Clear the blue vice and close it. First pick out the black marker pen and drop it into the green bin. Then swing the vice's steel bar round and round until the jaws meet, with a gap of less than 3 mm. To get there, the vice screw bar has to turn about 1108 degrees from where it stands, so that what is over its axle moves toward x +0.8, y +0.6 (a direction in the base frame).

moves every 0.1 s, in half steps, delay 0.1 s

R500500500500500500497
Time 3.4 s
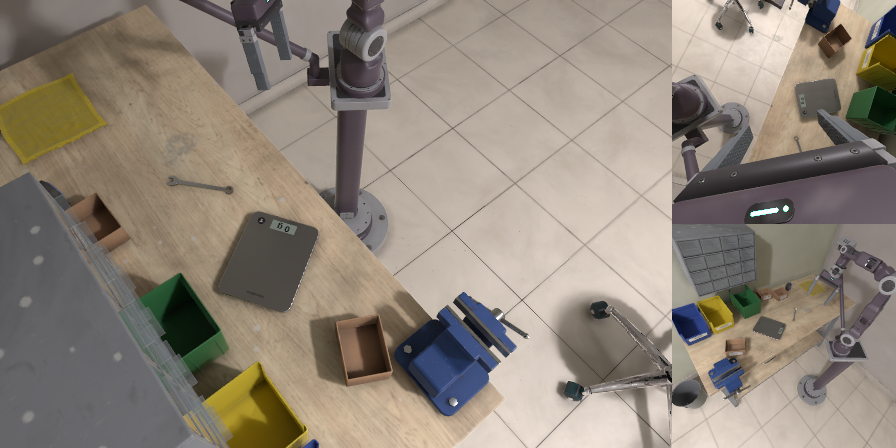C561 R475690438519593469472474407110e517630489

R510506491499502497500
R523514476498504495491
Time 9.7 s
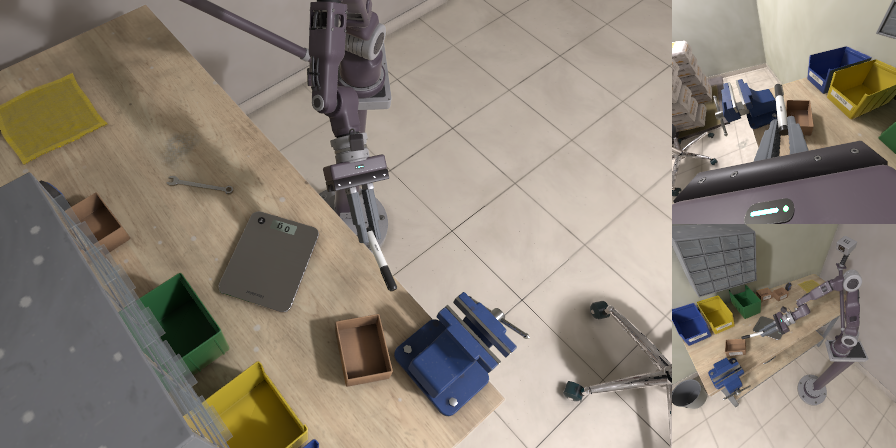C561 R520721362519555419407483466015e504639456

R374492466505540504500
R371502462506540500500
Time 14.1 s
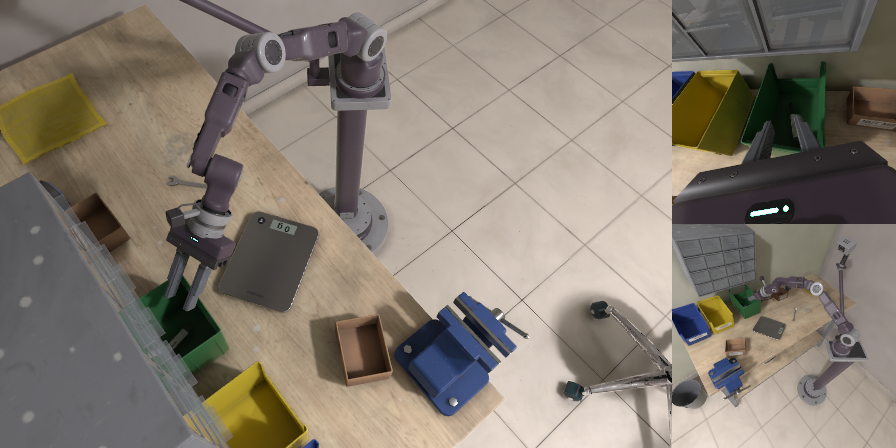C561 R435734336462568437414499551033e471674437

R605496515509466524495e557438507
R604502512509466524500e566446499
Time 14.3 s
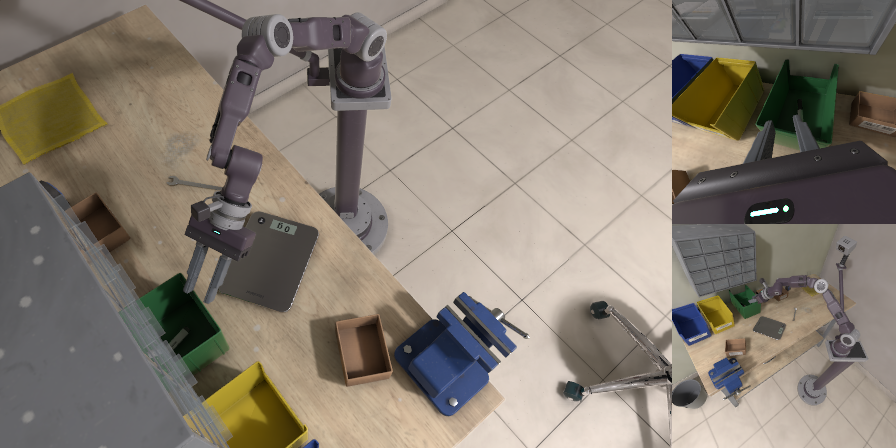C561 R444732338464567435409491541033e475667439

R606502513509468524500e571452497
R604504512509468524500e572460495
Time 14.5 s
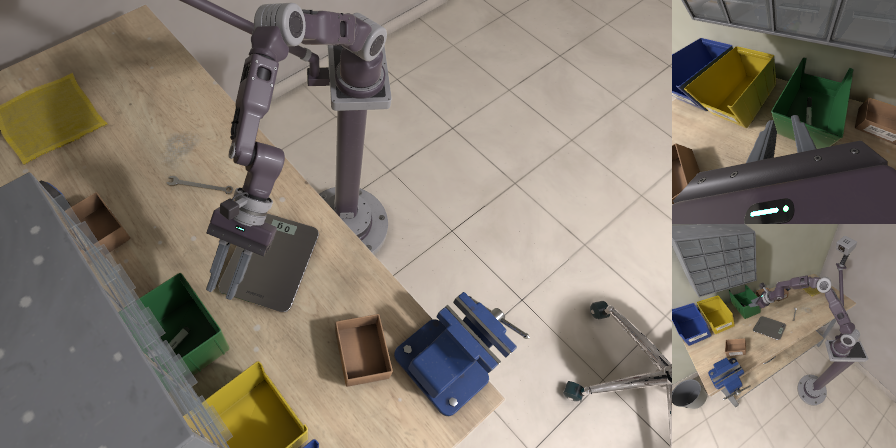C561 R455732339466565432406482530028e482661439

R604502512509468524496
R604502510508468526500
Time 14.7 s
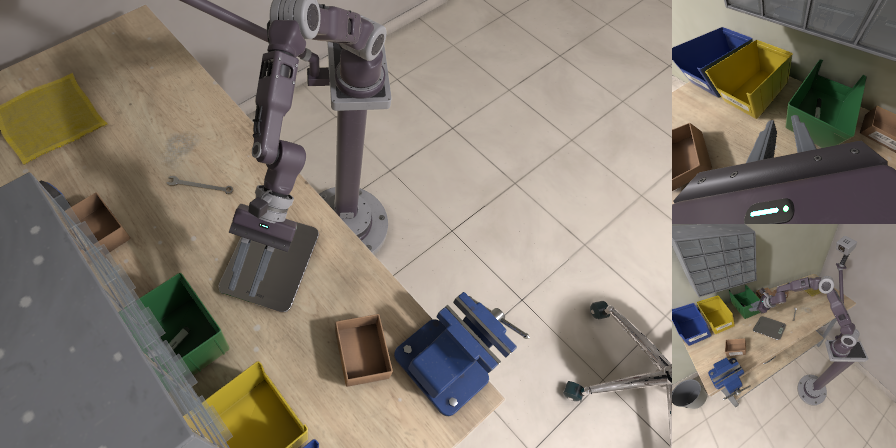C561 R464732340468564431406473519028e489657439

R602502511508470526497
R604502512507470528500
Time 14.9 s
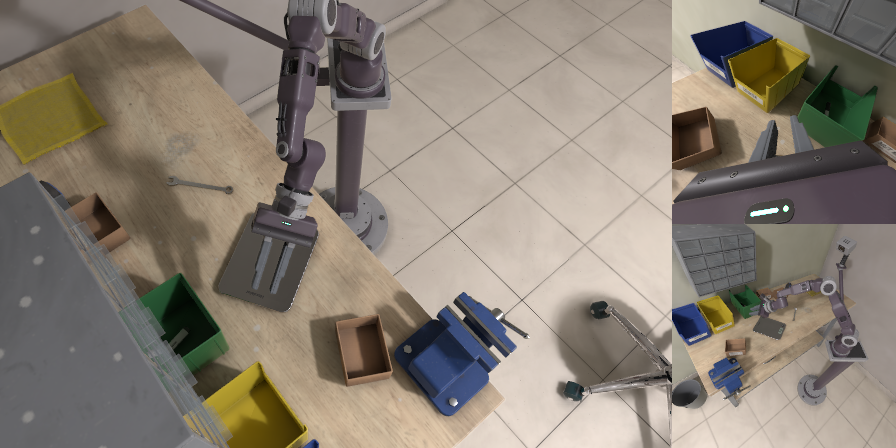C561 R475732341470563429407465508024e497653438

R601502513507470528500
R604502512506470527500
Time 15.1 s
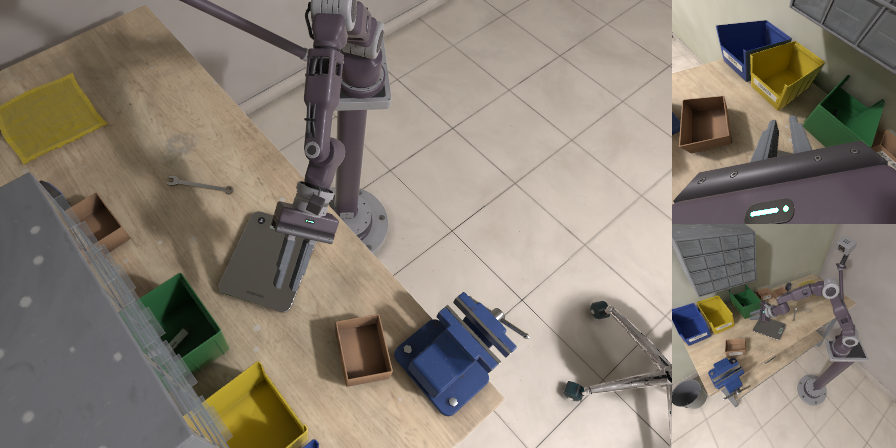C561 R485732342471562427410456498021e506651438

R602502511506470527496
R602502511506472527500
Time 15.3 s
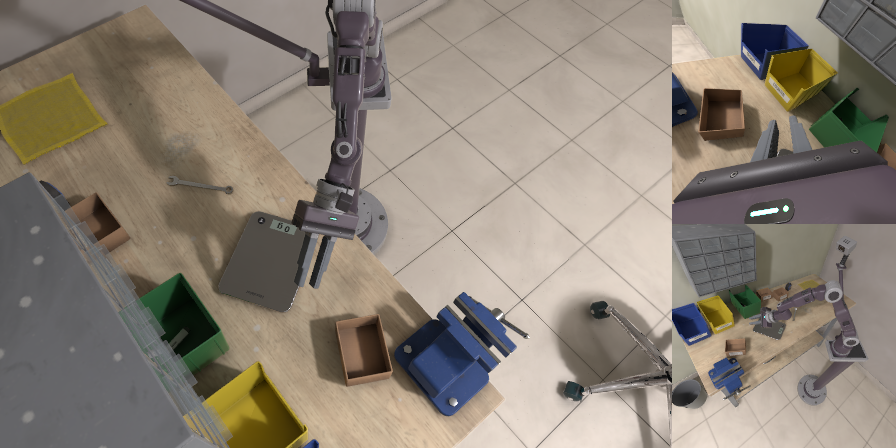C561 R495732344473561425416448488021e514649438

R601502513505472529497
R602502511503472528500
